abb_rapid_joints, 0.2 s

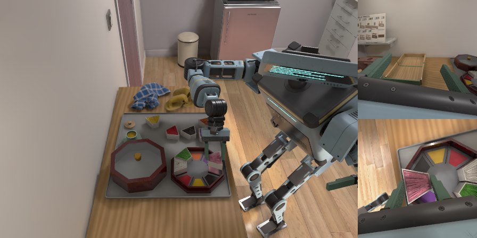R joints 124 32 -89 115 -99 62 22, 489 -3 96, 23 47 -86, 90 -43 0, 56. L joints 35 62 57 130 -96 68 -7, 430 453 387, 97 -25 -7, -26 -92 -30, 110. Torso joints 325. Base. Camera 954 577 970, -34 -66 -67, -89 45 0
T_ROB_R: MoveAbsJ [124.2,31.9,-88.9,115.0,-98.9,61.8,21.6], vmax, fine, tool0;
T_ROB_R: g_MoveTo 55.6;
T_ROB_L: MoveAbsJ [34.9,62.5,56.7,129.6,-95.9,67.8,-7.2], vmax, fine, tool0;
T_ROB_L: g_MoveTo 110.0;
Set_torso [325.1];
Set_base [0.0,0.0,0.0];

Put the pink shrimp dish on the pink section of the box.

T_ROB_R: MoveAbsJ [124.2,31.8,-88.8,115.1,-99.0,61.8,21.8], vmax, fine, tool0;
T_ROB_R: g_MoveTo 50.6;
T_ROB_L: MoveAbsJ [34.9,62.6,56.7,129.6,-95.8,67.8,-7.2], vmax, fine, tool0;
Set_base [-0.2,-0.1,0.0];
